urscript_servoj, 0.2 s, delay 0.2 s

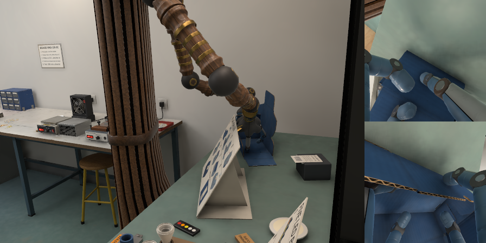R joints 39 43 -119 90 54 -39 -19, 470 113 48, 0 55 -84, 10 83 54, 89, tips 0 -54 178, 57 -2 179, 0 55 179, -56 0 179. L joints 62 10 -39 70 46 -106 -130, 476 285 41, -14 -73 -67, 23 63 -74, 15, tips 0 0 179, 34 0 132, 0 -34 132, -102 -1 179. Torso joints 615. Base. Camera 308 -1533 629, -11 96 -27, 99 10 -5
servoj([0.6737, 0.7591, -2.0767, 1.5689, 0.9361, -0.6832, -0.3363]) # right
rq_move(138) # right
set_thumb([0.000, -0.054, 0.178]) # right
set_index([0.057, -0.002, 0.179]) # right
set_middle([0.000, 0.055, 0.179]) # right
set_ring([-0.056, 0.000, 0.179]) # right
servoj([1.0816, 0.1727, -0.6893, 1.2274, 0.8005, -1.8498, -2.2663]) # left
rq_move(236) # left
set_thumb([0.000, 0.000, 0.179]) # left
set_index([0.034, 0.000, 0.132]) # left
set_middle([0.000, -0.034, 0.132]) # left
set_ring([-0.102, -0.001, 0.179]) # left
set_torso([0.615])
set_base([0.000, 0.000, 0.0000])

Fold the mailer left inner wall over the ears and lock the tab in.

servoj([0.6786, 0.7526, -2.0832, 1.5486, 0.9613, -0.6463, -0.3680]) # right
rq_move(122) # right
set_thumb([0.000, -0.067, 0.181]) # right
set_index([0.052, 0.002, 0.178]) # right
servoj([1.0951, 0.1483, -0.6909, 1.2683, 0.7601, -1.8543, -2.2644]) # left
set_thumb([0.000, 0.000, 0.178]) # left
set_index([0.034, 0.000, 0.133]) # left
set_middle([0.000, -0.035, 0.133]) # left
set_ring([-0.100, 0.001, 0.178]) # left
set_base([0.000, 0.000, 0.0002])
